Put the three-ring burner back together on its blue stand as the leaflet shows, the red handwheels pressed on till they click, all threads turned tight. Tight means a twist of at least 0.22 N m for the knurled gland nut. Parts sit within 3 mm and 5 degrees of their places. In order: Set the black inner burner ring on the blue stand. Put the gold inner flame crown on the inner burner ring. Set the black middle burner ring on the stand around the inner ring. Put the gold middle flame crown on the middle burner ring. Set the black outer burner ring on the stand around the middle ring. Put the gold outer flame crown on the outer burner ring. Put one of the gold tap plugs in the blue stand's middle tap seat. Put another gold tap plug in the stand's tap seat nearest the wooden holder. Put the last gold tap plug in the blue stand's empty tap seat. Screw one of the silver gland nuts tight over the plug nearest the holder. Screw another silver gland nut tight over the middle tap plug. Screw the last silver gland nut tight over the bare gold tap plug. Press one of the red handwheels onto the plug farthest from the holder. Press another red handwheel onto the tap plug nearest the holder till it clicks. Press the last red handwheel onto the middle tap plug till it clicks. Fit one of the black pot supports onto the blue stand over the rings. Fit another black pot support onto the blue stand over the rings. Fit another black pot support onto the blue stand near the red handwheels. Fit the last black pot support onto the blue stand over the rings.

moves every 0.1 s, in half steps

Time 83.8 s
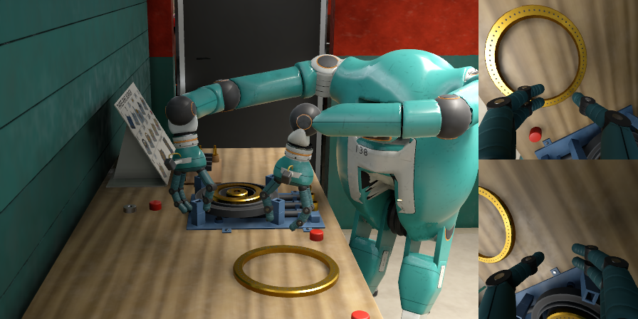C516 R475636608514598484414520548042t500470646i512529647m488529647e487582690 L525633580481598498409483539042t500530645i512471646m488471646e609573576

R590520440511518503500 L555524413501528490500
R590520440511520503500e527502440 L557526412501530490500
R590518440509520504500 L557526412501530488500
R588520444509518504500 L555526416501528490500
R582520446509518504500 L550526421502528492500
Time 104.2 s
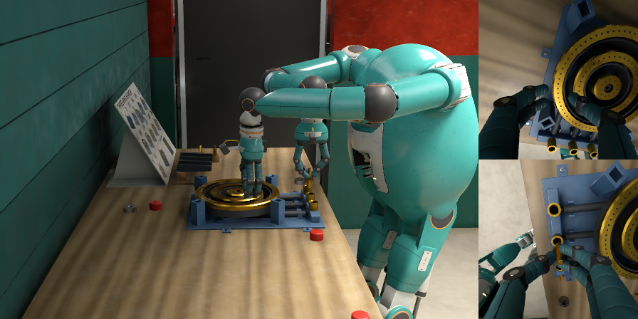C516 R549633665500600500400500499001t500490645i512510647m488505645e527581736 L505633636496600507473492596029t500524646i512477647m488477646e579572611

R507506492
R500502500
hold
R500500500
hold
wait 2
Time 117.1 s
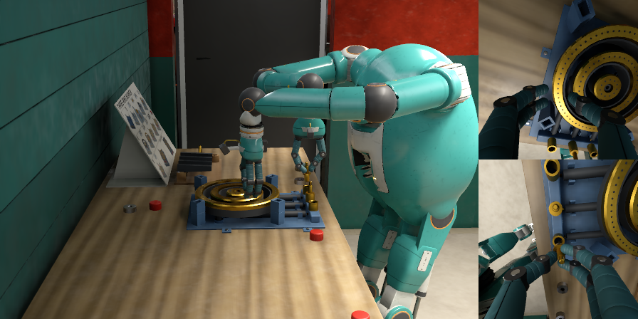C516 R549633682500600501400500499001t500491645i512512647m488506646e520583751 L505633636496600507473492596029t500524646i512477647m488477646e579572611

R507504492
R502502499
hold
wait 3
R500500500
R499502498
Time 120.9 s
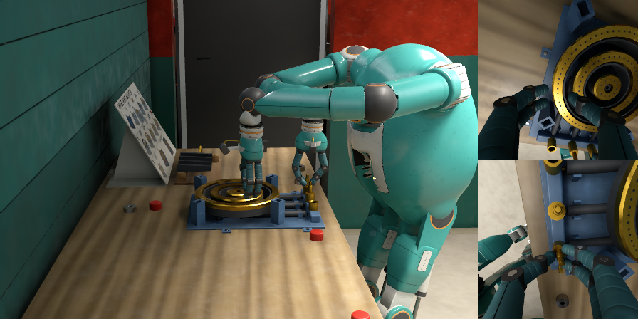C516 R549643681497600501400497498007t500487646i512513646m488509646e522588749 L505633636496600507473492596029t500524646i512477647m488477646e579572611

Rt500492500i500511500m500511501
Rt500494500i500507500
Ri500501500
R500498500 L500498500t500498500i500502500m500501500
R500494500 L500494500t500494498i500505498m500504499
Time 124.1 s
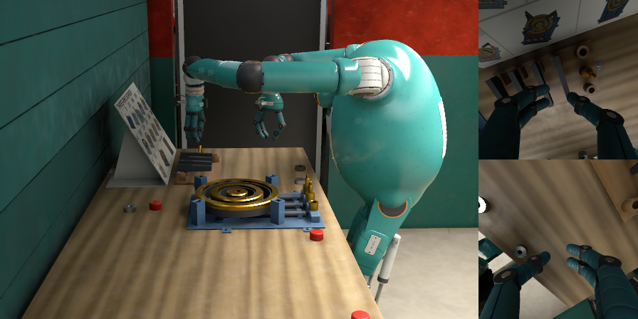C516 R524631769498600503418497557024t500479646i512520646m488519647e541582839 L462628757501600508534492594026t500522645i512479647m488479646e508570694

B503486467
B502492479
hold
hold
hold
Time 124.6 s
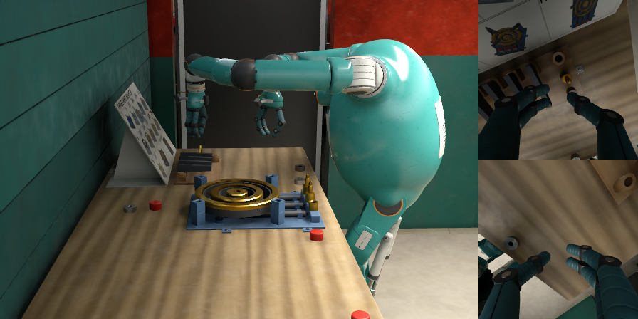C516 R525631778498600503422497562024t500479646i512520646m488519647e547582848 L463628771501600508540492591026t500522645i512479647m488479646e504570705

hold
hold
L502502504
L502506508498502501500
L505514518494508501500
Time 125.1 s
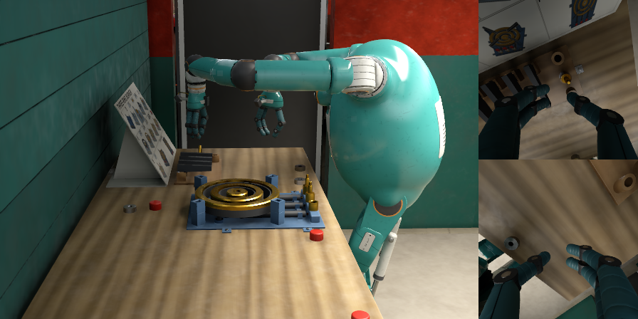C516 R525631778498600503422497562024t500479646i512520646m488519647e547582848 L463629772501600507541493591026t500522645i512479647m488479646e504570706

L508520527489512501500
L510524531489510501500
L509524525492508502500
L505516513
L501508506498502501500
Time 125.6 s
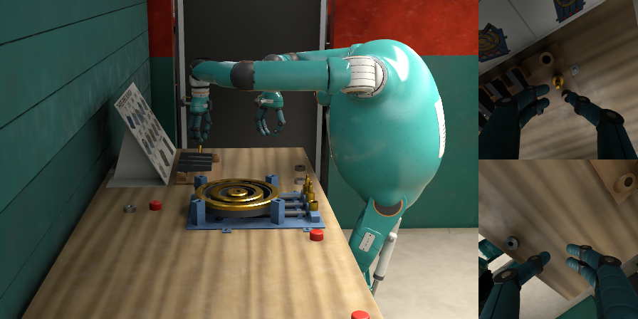C516 R525631778498600503422497562024t500479646i512520646m488519647e547582848 L465634778500600500548500588026t500522645i512479647m488479646e504572715

hold
hold
hold
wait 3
L500504500
L500508500
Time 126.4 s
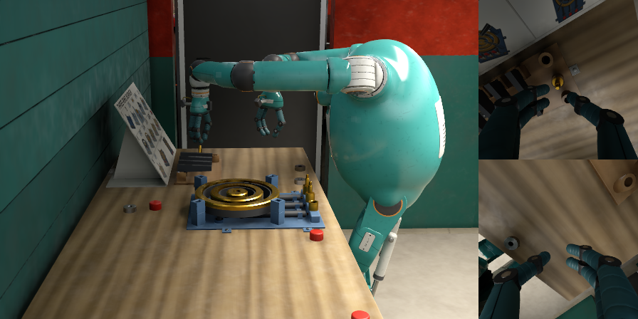C516 R525631778498600503422497562024t500479646i512520646m488519647e547582848 L465635778500600500548500588026t500522645i512479647m488479646e504572715

L499516503
L496522505t500496500i500504500m500503500
L497528504500502500500t500495500i500505500m500504500
L498532501t500495500i500505500
L498532501t500495500i500505500m500504500
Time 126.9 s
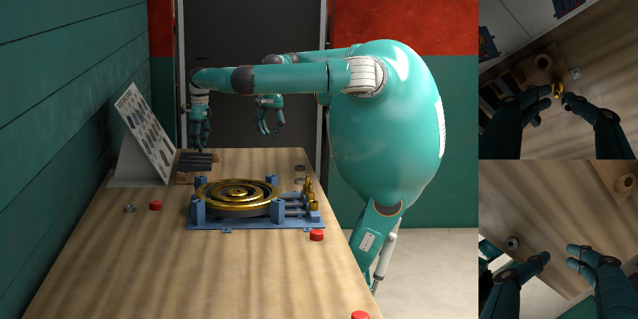C516 R525631778498600503422497562024t500479646i512520646m488519647e547582848 L464641779500600500549500587017t500517645i512483647m488483646e504576717

L500526500t500495500i500505500m500504500
L500518500t500495500i500505500m500504500
L500510500t500495500i500505500m500504500
Lt500495500i500505500m500504500
Lt500495500i500506500m500504500
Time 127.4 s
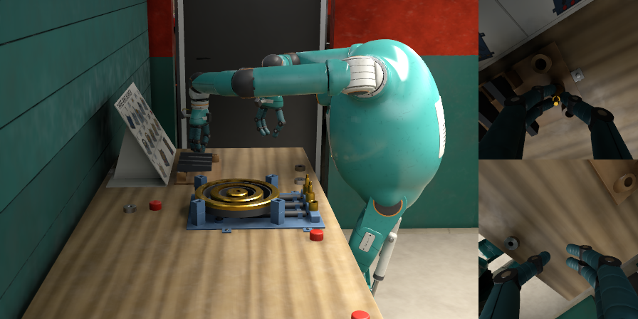C516 R525631778498600503422497562024t500479646i512520646m488519647e547582848 L464645779500600500549500587005t500511646i512489647m488488646e504578717

Lt500501500i500500499m500504501
Li500500499m500504500
Lm500505500
Lt500498499i500502499m500501499
Lt500494498i500504499m500502499
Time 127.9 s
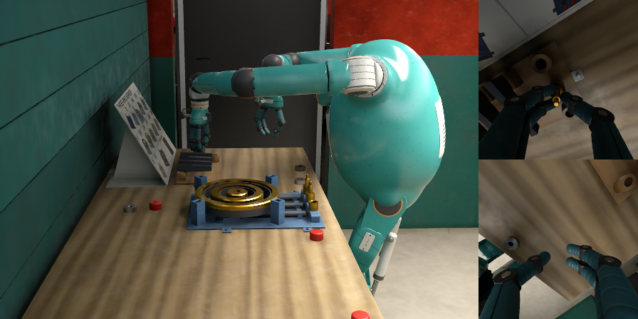C516 R525631778498600503422497562024t500479646i512520646m488519647e547582848 L464645779500600500549500587003t500511646i512489647m488493646e504578717

Lt500495498m500501499
Lt500496499
L500496500
L500490500
L500474500
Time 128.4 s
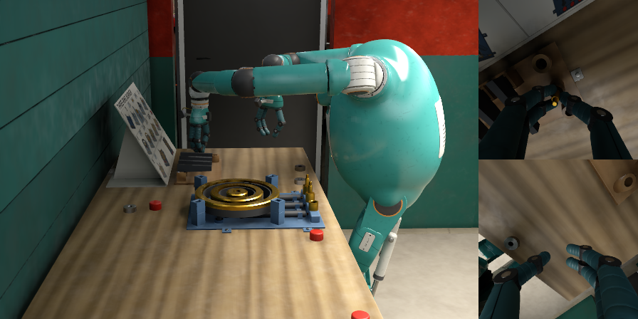C516 R525631778498600503422497562024t500479646i512520646m488519647e547582848 L464643779500600500549500587001t500510645i512490647m488493646e504577717

L500458500
L500438500
L500426500
L498428501i500505498m500502499
L498440501
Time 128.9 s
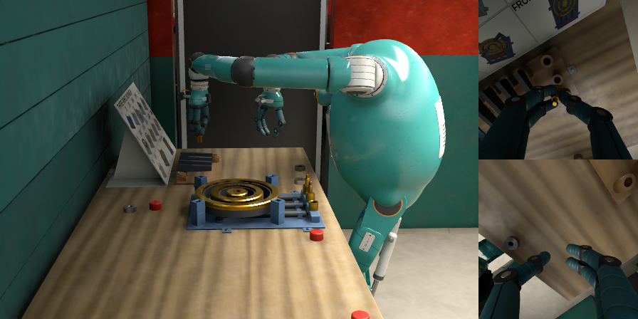C516 R525631778498600503422497562024t500479646i512520646m488519647e547582848 L464626779500600500549500587001t500510645i512490647m488493646e504569716

L500462500t500496498
L500480500
hold
Li500505498
L500500500
hold
B500500501
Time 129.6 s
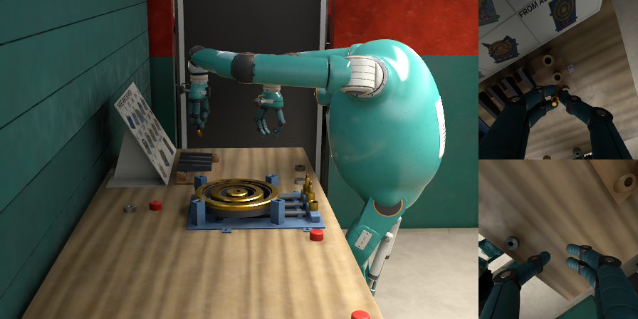C516 R525631778498600503422497562024t500479646i512520646m488519647e547582848 L464622779500600500549500587001t500509645i512490647m488493646e504566716

B498500507
B495500517
B491500530
B488500542
B485500553
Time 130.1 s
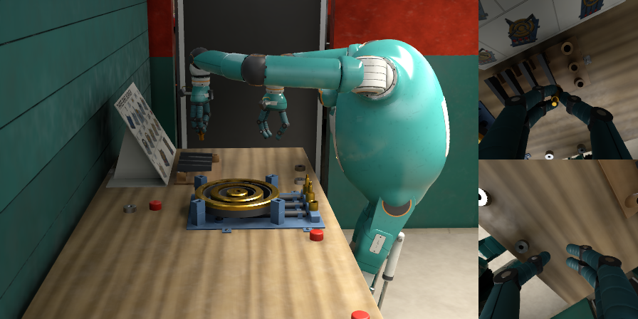C516 R528631768498600503416497554024t500479646i512520646m488519647e543582841 L467623763500600500540500592001t500509645i512490647m488493646e511566707

B483500562
B481499569
B479499574
B478499577
B478499578
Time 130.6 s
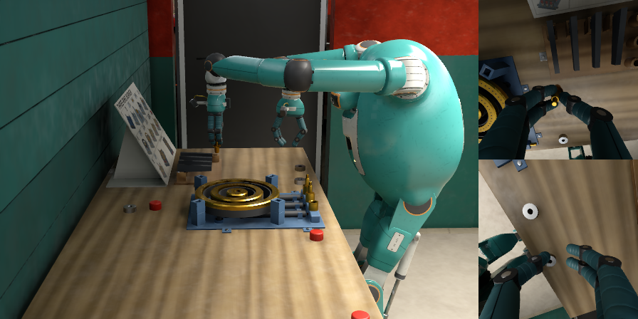C516 R539631746497600502405497532024t500479646i512520646m488519647e536582819 L481623726500600500517500599001t500509645i512490647m488493646e540567681

B479499577
B480499574
B481499568
B483499561
B485500552
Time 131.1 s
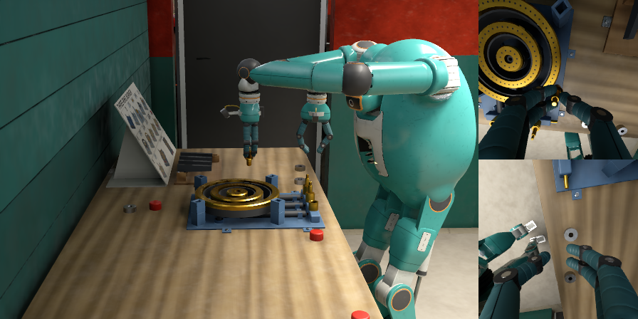C516 R558631724496600502400496504024t500479646i512520646m488519647e534582795 L508622689500600500488500599001t500509645i512490647m488493646e574567663

B488500541
B492500529
B496500517
hold
hold
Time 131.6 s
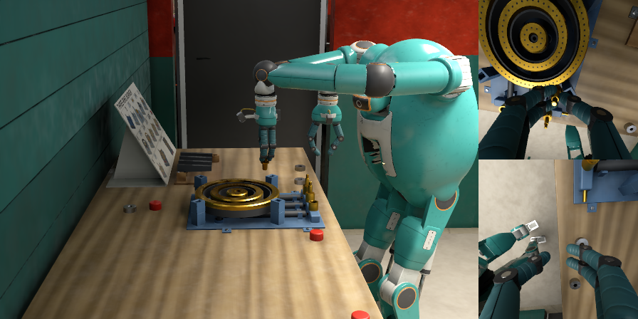C516 R564631719496600501400496497024t500479646i512520646m488519647e535582786 L517623680500600500481500598001t500509645i512490647m488493646e588567658

hold
hold
Lt500497499i500506497m500501500
hold
hold
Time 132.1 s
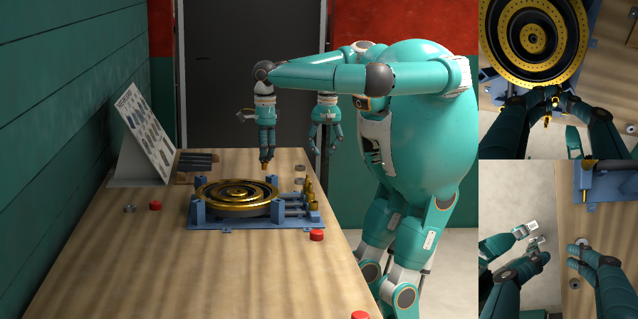C516 R564631719497600501400497497024t500479646i512520646m488519647e535582786 L517623680500600500481500598001t500510645i512491646m488493646e588566659

L504500495
L510502490500498500500
L525506475500496500500
L539508459500494500500
L555512441500492500500
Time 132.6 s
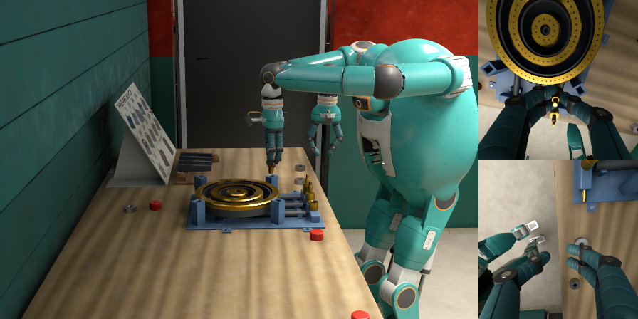C516 R564631720497600501400497497024t500479646i512520646m488519647e535582786 L523624674500600500477500597001t500510645i512491646m488493646e592567653

L568516432500490500500
L572516427500488500500
L571516425502488499500
L568518429502490499500
L564520434499490498500
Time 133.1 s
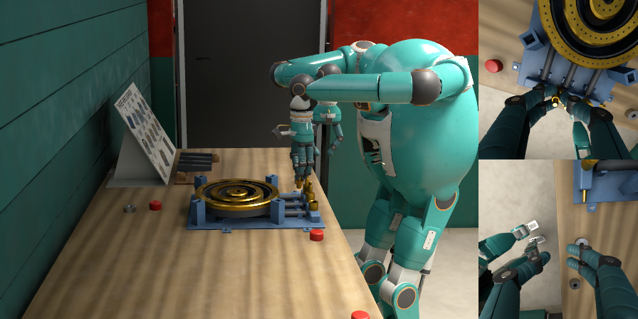C516 R564631719497600501400497497024t500479646i512520646m488519647e535582786 L540628656500600500469500595001t500510645i512491646m488493646e612568637

L551518447499492498500
L537516464499494498500
L519512481
L507508492
hold
